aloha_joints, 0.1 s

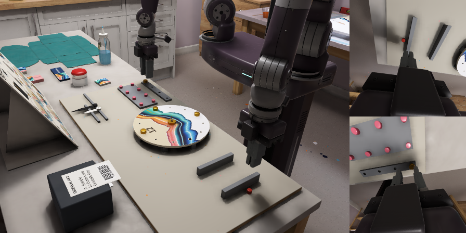R joints 32 8 45 114 5 13 -37, 289 -329 64, 1 1 -100, -1 -100 -1, 32. L joints 23 18 29 110 0 23 -23, 365 316 94, 1 0 -100, 0 -100 0, 3. Torso joints 715. Base. Camera 863 685 562, -50 -70 -51, -83 56 3
[0.399, 0.311, 0.503, 1.919, 0.005, 0.396, -0.403, 0.03, 0.565, 0.144, 0.780, 1.985, 0.085, 0.228, -0.638, 0.34, 0.715, 0.000, 0.000, 0.000]

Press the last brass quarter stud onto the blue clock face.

[0.399, 0.311, 0.503, 1.919, 0.003, 0.396, -0.401, 0.07, 0.592, 0.182, 0.782, 1.954, 0.020, 0.213, -0.603, 0.34, 0.715, 0.000, 0.000, 0.000]
